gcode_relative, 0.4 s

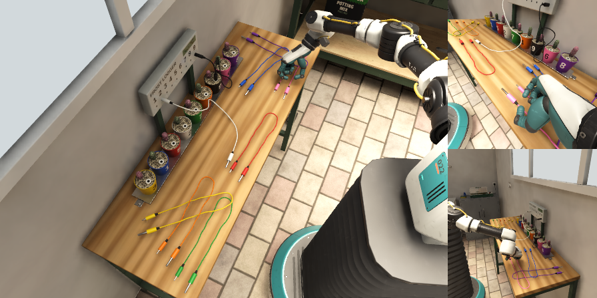R 281 -611 33, -4 45 -89, 100 9 0, 11, tips 17 29 106, 18 65 108, 6 44 74, -10 41 66, -22 40 59. Base. Camera 468 318 1064, 4 -50 -86, -100 -7 -1

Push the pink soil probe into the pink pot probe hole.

G91 G1 X7.6 Y22.7 Z-13.0 A-0.3 B0.0 C1.3 S10.9
